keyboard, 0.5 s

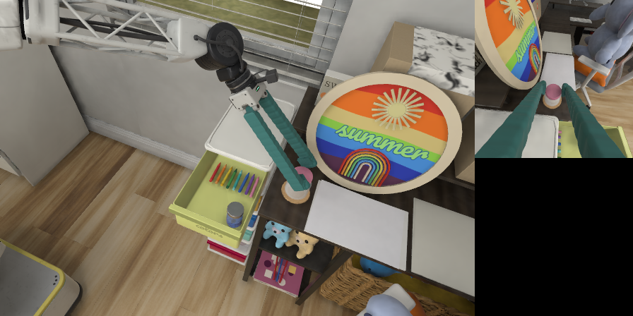R 233 667 488, 62 74 -26, -39 0 -92, 59. Camera 774, 5 78 62, 100 -7 0

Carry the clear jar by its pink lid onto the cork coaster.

> z16
